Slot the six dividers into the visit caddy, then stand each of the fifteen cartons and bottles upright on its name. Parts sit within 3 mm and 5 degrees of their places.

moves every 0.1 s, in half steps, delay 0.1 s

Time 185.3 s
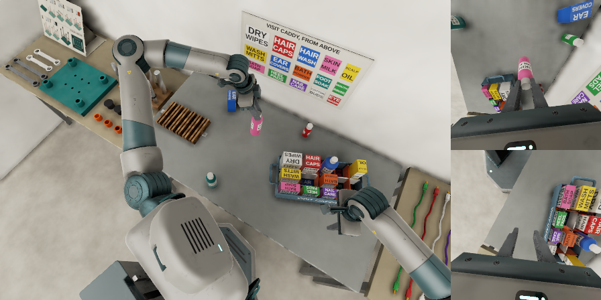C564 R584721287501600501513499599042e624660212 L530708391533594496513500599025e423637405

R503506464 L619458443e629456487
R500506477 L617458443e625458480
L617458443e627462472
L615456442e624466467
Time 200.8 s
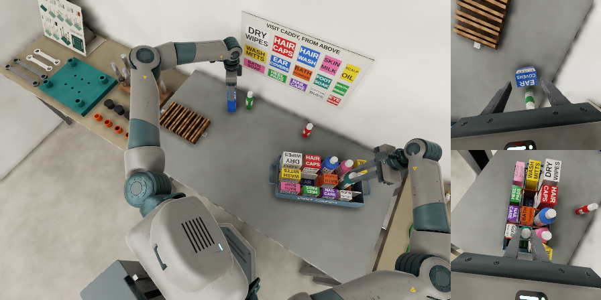C564 R616733335466594504513500599025e620678249 L497739447500600500502500600080e423653409

R499546498 L496544499
R499528498 L496552499500500500497
L499544498
R499502498500500500512 L499530498500500500497
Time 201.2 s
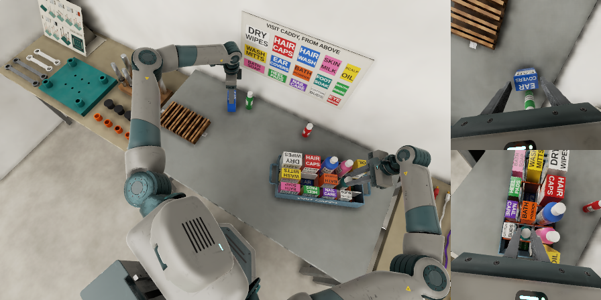C564 R616741335466594504513500599025e620682248 L497747448500600500502500600077e424657410

hold
L500504498500500500497
hold
L501498496500500500497
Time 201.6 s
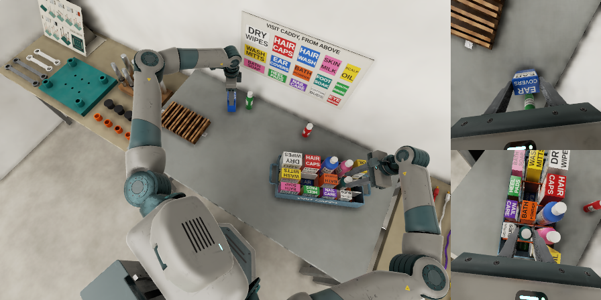C564 R616741335466594504513500599037e620682249 L497750448500600500502500600070e424658410

hold
L499496496500500500497
L499496498
L499496498500500500497
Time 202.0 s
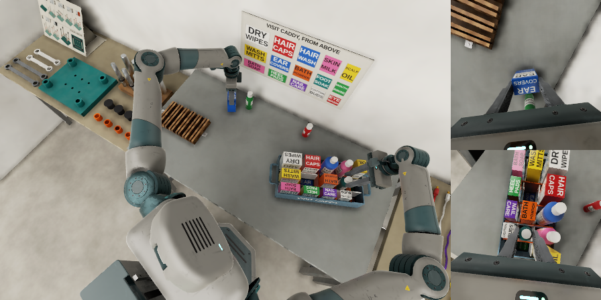C564 R616741335466594504513500599037e620682249 L497750448500600500502500600065e424658410

hold
R499496498 L499494498500500500497
R499476498 L500474498
R499452496 L501450496e503476497
R497420489500496498500 L508418485500496500497
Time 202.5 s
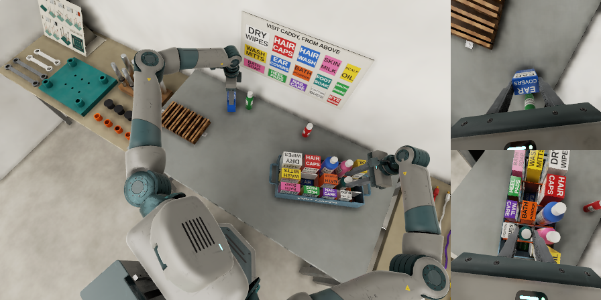C564 R616739335466594504513500599037e620680249 L497748448500600499502501600064e424656410

R489404477501492496500 L517400471500490500500
R472416448500480490500 L538406446502480500500
R454442420500468485500 L559426422502472500500
R441468397500458482500e516474428 L572444403500464500500e549458494
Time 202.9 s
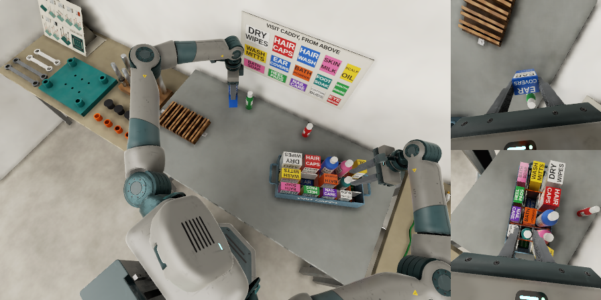C564 R613725330469595502506500600037e622673243 L501733442500600500495500600064e424649408

R436482387500454482500 L580452396500462500500e558456492
R433486382503452480500 L578456394500460500500e562458491
R431488382503450480500 L578458394500460500500e569458488
R431488382505450481500 L578458394498460500500e574458486
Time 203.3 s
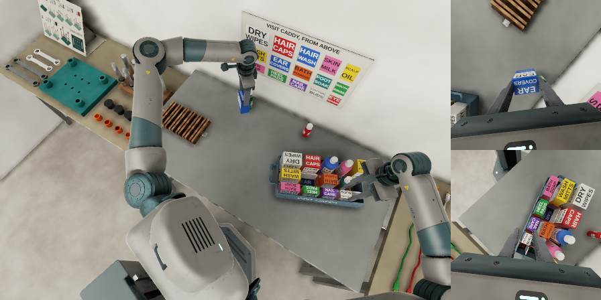C564 R603721311482598497479499598037e624669228 L515725425500600501472499596064e434641407

R430488385505450481500 L578458394498460500500
R434492393506454483500 L578458394498460500500
R439496404506458485500 L578458394500460500500
R453504424504466491500 L578458394500460500500
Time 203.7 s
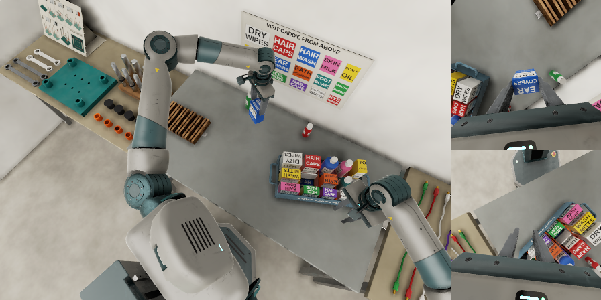C564 R591720292495600498452500587037e625668214 L529718407500600500450500586064e447633403

R468510449503476495500 L578458396500460500500e590454463
R479512470502486499500 L578458396498460500500e589454458
R488508483502492499500 L580460396499460498500e590454453
R492502492 L578466394500460498500
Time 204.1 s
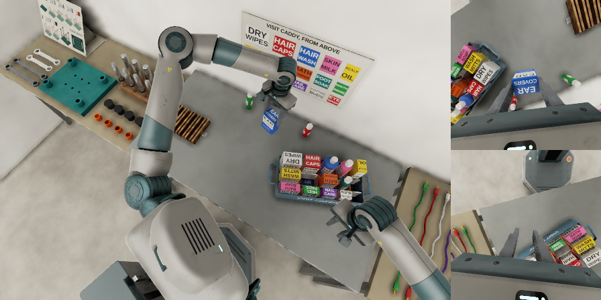C564 R586721283500600500440500580037e624669209 L543711388500600500430500572064e462625396

L578472394500460500500
L579482392500458500500
L581490392498458500500
L581496392500458498500
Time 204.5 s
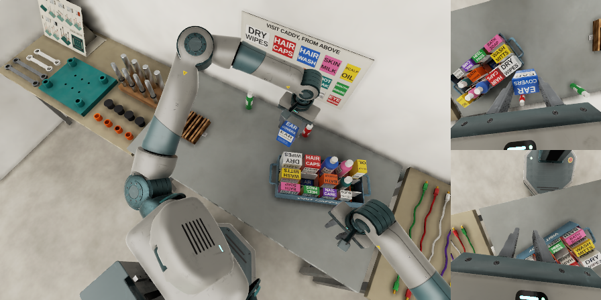C564 R585722282500600501439499579037e624669208 L557707370499600500415499552064e479619386

L581498392500458498500
L581500392500458498500
L578506394498460500500e595496419
L566530409498466500500e585510431
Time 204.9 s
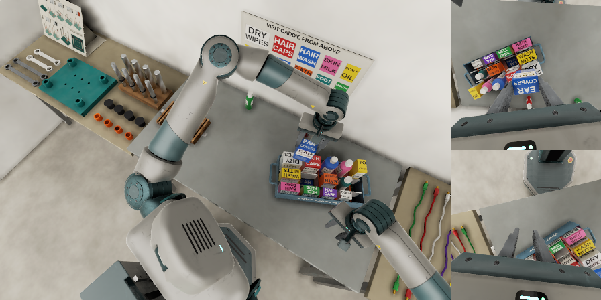C564 R586722282500600500439499579037e624669208 L572707351500600500404500529064e495617373

L550560432500474498500
L529588458500484498500
L514598479500492498500
L502584492
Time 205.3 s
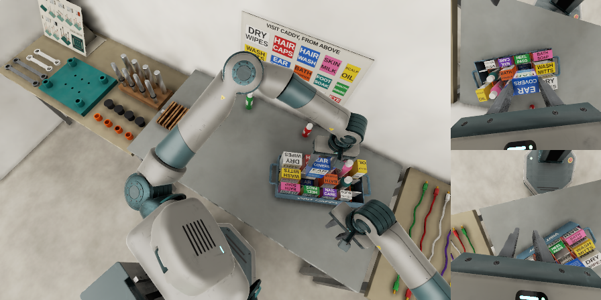C564 R586722282500600501439499579037e624669209 L581718339500600500401499514064e506622366

L499562498
L497536497
L496520499
L496508499
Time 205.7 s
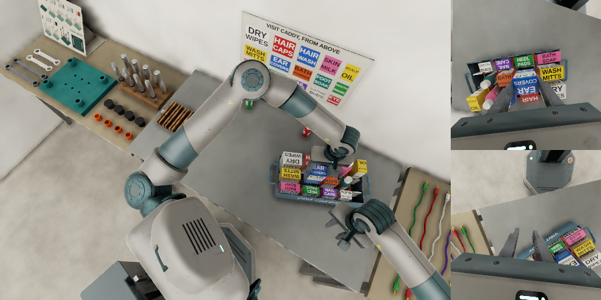C564 R586722282500600501439499579037e624669209 L582729339500600500401500513064e509626367

hold
hold
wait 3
R496498501 L496498501
R493498502 L495498503
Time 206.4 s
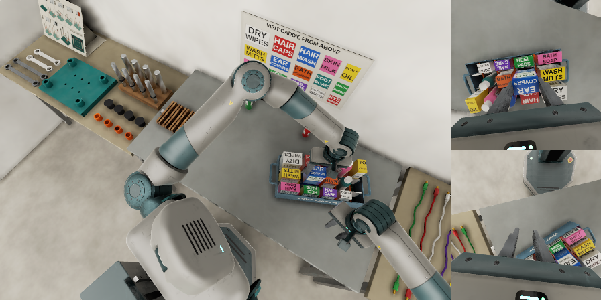C564 R586722282500600501439499579037e624669209 L582730339500600500401500513064e509626367

hold
L495498503
hold
hold
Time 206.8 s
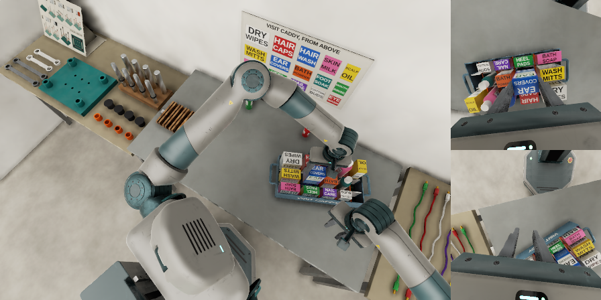C564 R585722283500600501439499579037e624669209 L581730339500600500401500513064e509626367

hold
L496512499
L496530501
L496558501
L498574501
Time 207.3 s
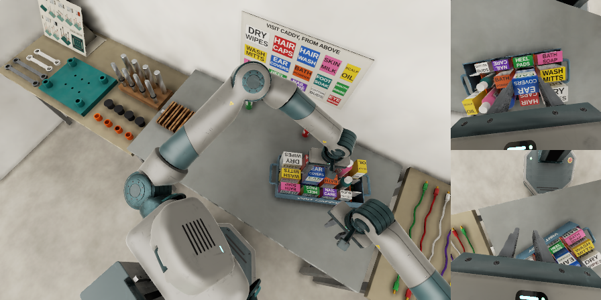C564 R585722283500600501439499579037e624669209 L581734339500600500401500513064e510629367

L498576500500498500500
L498566500
L498544500
L496528501
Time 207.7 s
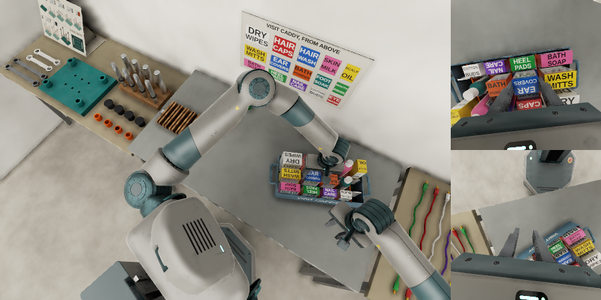C564 R585722283500600501439499579037e624669209 L581747339500600500401500512064e513636368

hold
L496504499500502500506
hold
R498498500
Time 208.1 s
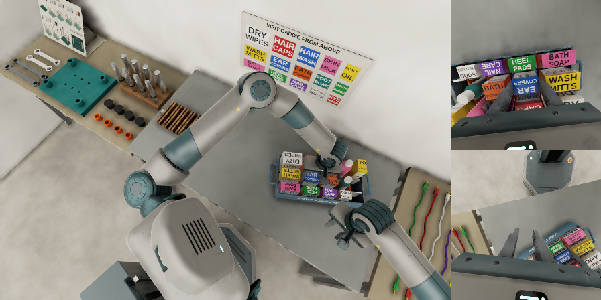C564 R585722283500600501439499579037e624669209 L581749339500600500401500513070e514637368

hold
L498494500
L498476500
R497498503500500500503 L498452501
R497500522500500498500 L498418501
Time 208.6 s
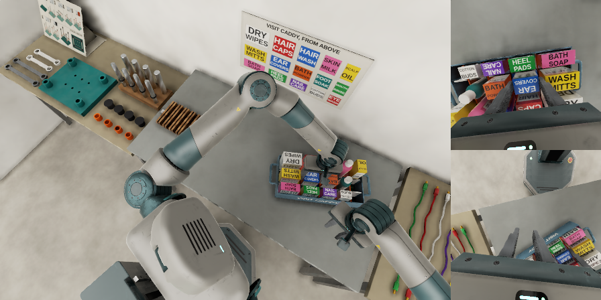C564 R585722283500600501439499579040e624669209 L581745339500600500401500513070e513635368

R499504545501500496500 L495394505
R500508581503500495500 L487392519
R502512606504500493500e500504597 L473410541502500499497
R501514626506500491500e495500612 L455444571506500500500
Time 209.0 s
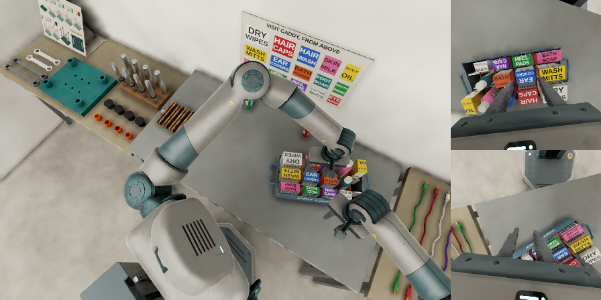C564 R586723294502600502439500579040e625669221 L580728342500600501401500513070e506626369

R502514632507500489500e490504615 L441474596508500500500e440472541
R502512632509500490500e484508612 L432492613511500499497e436482548
R504512633509500490500e481508609 L432498617511498499500e434484549
R504514633509500490500 L430502614511500499497e431508561
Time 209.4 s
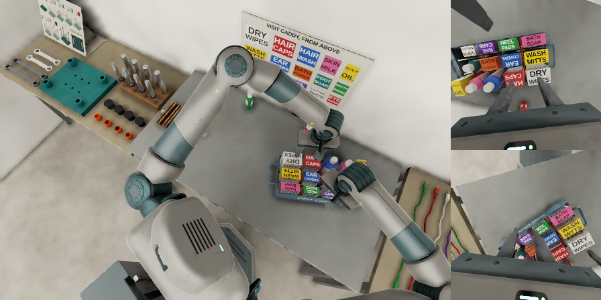C564 R587726317507600505439500579040e622670240 L569725360501600506401500513064e494621377

R504514633509500490500 L432502617511500499500e425522568
R504512633509500490500 L431502619513500499497e421536575
R504514633509500490500 L429504618513500499500e418538570
R504514633509500490500 L432504617513500499497e421536561
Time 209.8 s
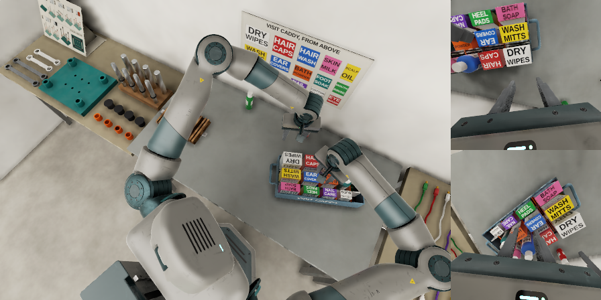C564 R588729341513599509439501579040e617670259 L558726381502599513401500513058e480625389

R504514633509500490500 L432502617511500499500e417542558
R504514633509500490500 L432502617513498499497e419538550
R506514633509500490500 L432502617513500499500e421534544
R506514631509498490500 L432502615513500499497e421542542
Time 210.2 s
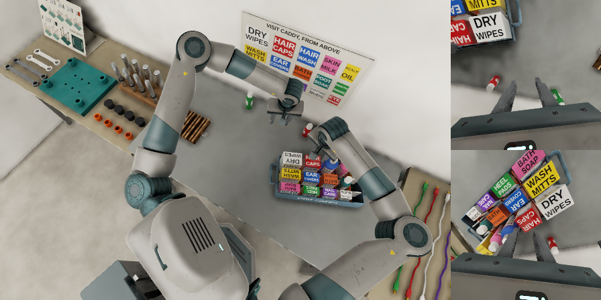C564 R588732364518598512439501580040e607671277 L546727402503598519401500513052e464630398

R506514631511500490500 L432500615511500499500e422542538
R506516631511500490500 L432500615511500499497
R505516629511500490500 L432500617513500499500
R505518619509500490500 L434502615513500499497e432544524
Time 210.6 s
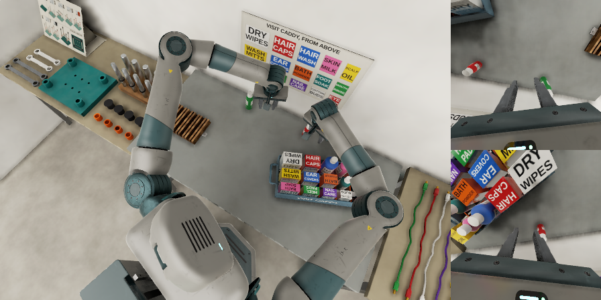C564 R589735387523596517439500580040e594672293 L534727422504597525401500513046e450636404

R507518605508500492500 L434502613513500499500e434548523
R505520578 L439506604511500499500e446540517
R505518553505498495500 L446512594511498499500e458530512
R503514528 L461518564
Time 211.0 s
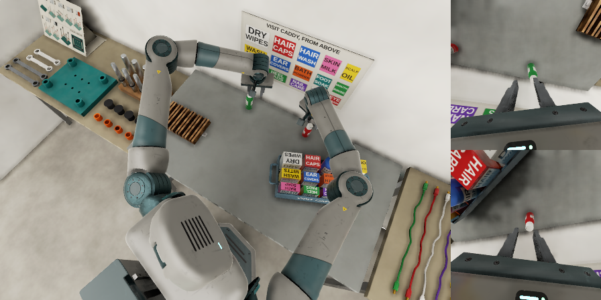C564 R590739403526595519439500579040e581674305 L523729442504595531401500513043e438643407

R503508513 L476522539506500500500
R501504504502500499500 L487520517504500501497
L494514509
L498506501
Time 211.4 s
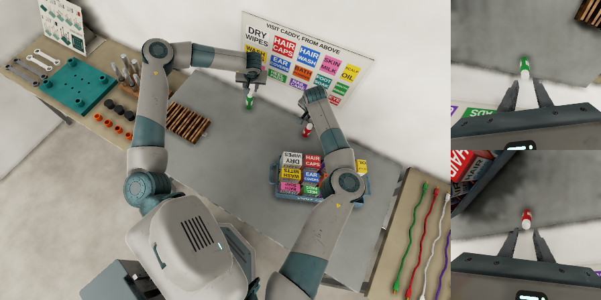C564 R590740405527594520439500579040e579675306 L520733447504594534401500513040e436646408

hold
hold
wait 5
R501498494 L501496494
R504496493 L503496495
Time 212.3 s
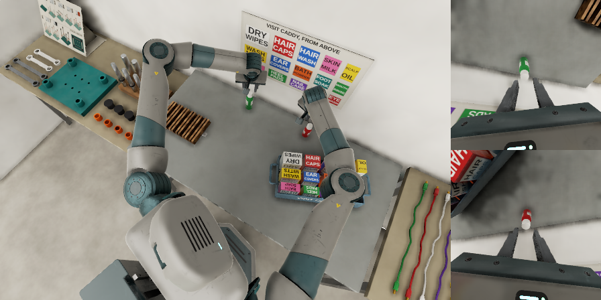C564 R590740405527594521439500579040e579675306 L519733448504594534401500513040e436646408

hold
hold
R499498496
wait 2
R499506496
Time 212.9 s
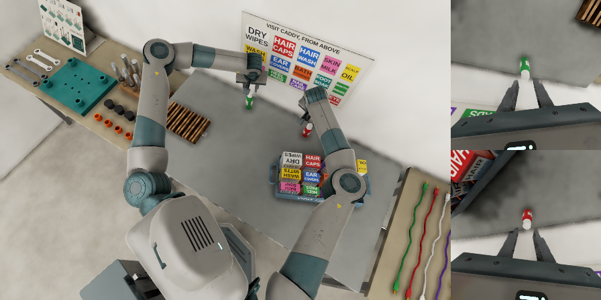C564 R590740405527594521439500579040e579675306 L520733447504594534401500513040e436646408

R500520494
R500538494
R500550494500500500497
R499546496
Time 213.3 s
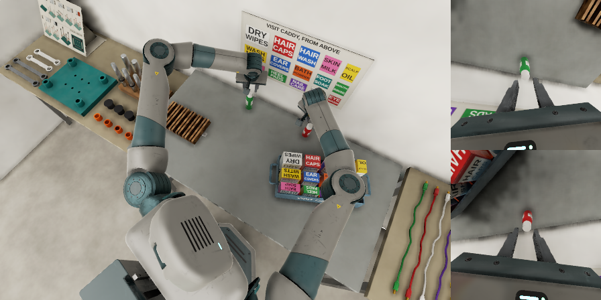C564 R590744405527594520439500579040e579678305 L520733447504594534401500513040e436646408

R499534496502500500497
R499518496
R501506496502500500497
R499500498500500500500
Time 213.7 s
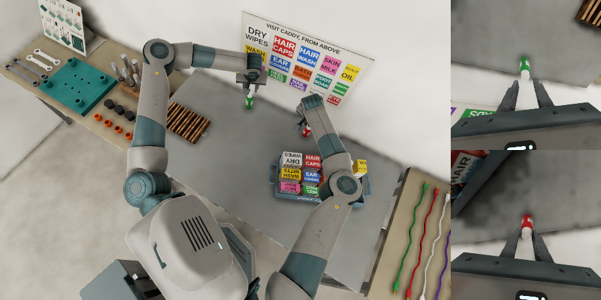C564 R590750404527594521439500579031e580681305 L520733447504594534401500513040e436646408

R499496498500500500497
hold
R501496496500500500497
hold
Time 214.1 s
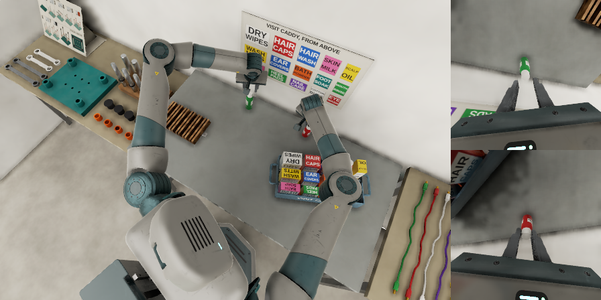C564 R590750405527594521439500579025e579681305 L520733447504594534401500513040e436646408

R501498496500500500497
hold
R499498496500500500497
R499484496
R499462496
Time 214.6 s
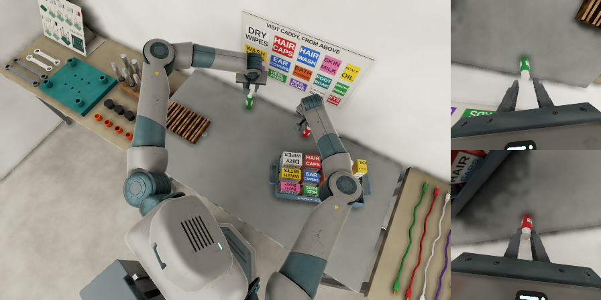C564 R590750405527594521439500579025e579681305 L520733447504594534401500513040e436646408

R504430484502504500497
R513404466500508500500
R525396440500514500500
R535402418500520500500
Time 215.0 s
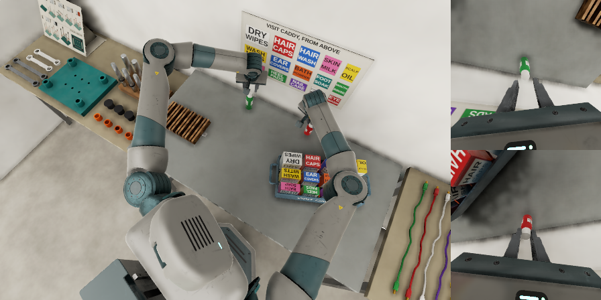C564 R592739402528594520441500581025e585673302 L520733447504594534401500513040e436646408

R543412402500526500500
R547418394500528500500e566462434
R548418392500528500500e560462435
R546418392498528501500e554464433
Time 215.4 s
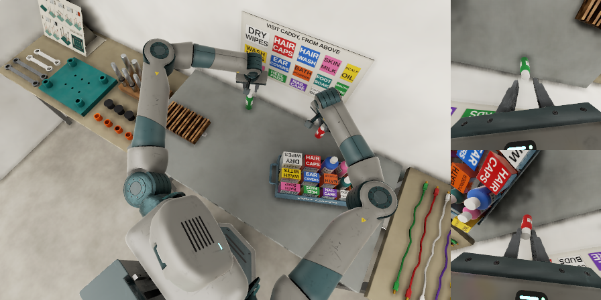C564 R599723386531594517454500589025e597665289 L520733447504594534401500513040e436646408

R545416394498528501500
R548416392498528501500
R548426390500528500500
R550434385500530500500e543456418
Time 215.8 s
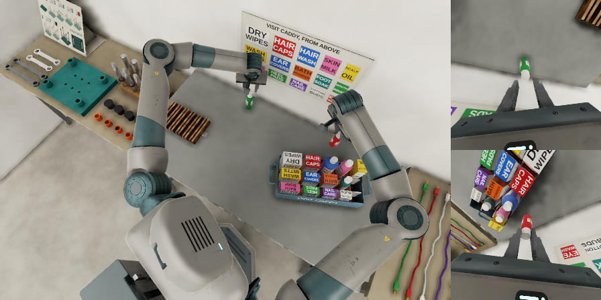C564 R607709368533594511469500595025e606657276 L520733447504594534401500513040e436646408

R551458379500532500500e542458414
R554482375498532501500e540464407
R554512373498534501500e538476404
R554534375498532501500e536492404
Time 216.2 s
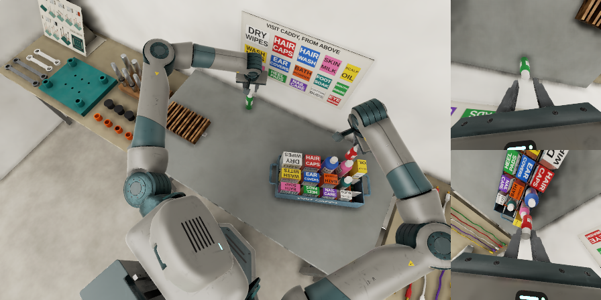C564 R616703347534594505487499599025e614650259 L520733447504594534401500513040e436646408

R550554383500530502500
R545574394500528502500
R537588410500524500500
R528596431498518500500
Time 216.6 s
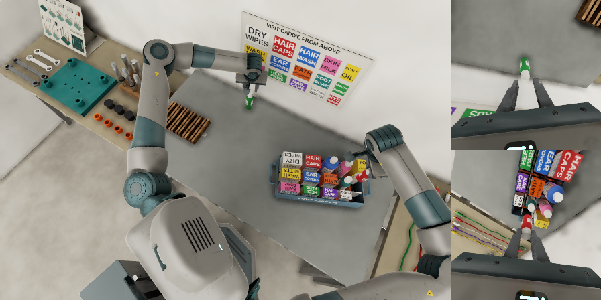C564 R625713328534594499505499600025e620655244 L520733447504594534401500513040e436646408

R518584453498512500500
R509566471
R504542484500504500500
R502524492
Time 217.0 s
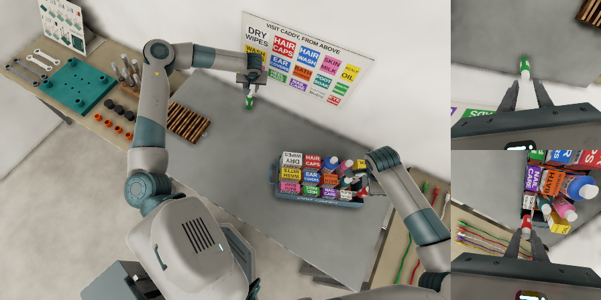C564 R629727320534594496512500599025e622662239 L520733447504594534401500513040e436646408

R499512496
hold
R499500498 L499498498
hold
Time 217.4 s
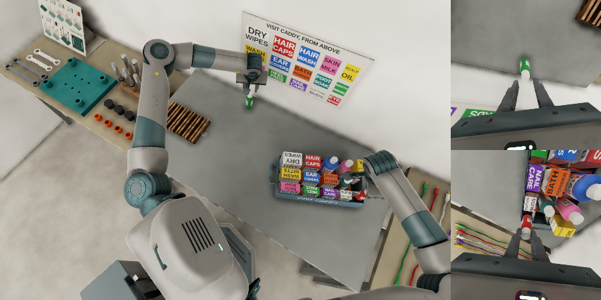C564 R629730319534594496513500599025e622663239 L520733447504594534401500513040e436646408

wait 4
R498498500
hold
hold
hold
R499514498
R499532498500500502500
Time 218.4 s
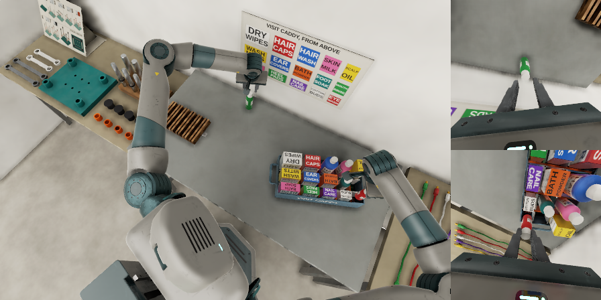C564 R629730320534594496513500599025e622663239 L520733447504594534401500513040e436646408

R499558498
R499576498 L499500498
R499580498 L499512498
R499568498 L498526500
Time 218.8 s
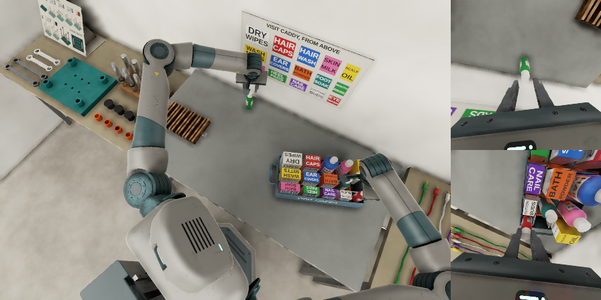C564 R629741320533594495513501599025e623670240 L520733447504594534401500513040e436646408

R498546500 L498542500
R498528500 L498550500500500498497
R498512500 L499542498
R499504498 L499528498500502500497
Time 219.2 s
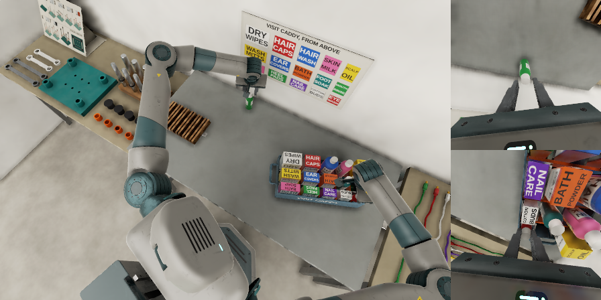C564 R629749320533594495513500599025e623673240 L520741447504594534401500512037e437650409

hold
L499502498500500500497
hold
R500500498500500500513 L499498498500500500497
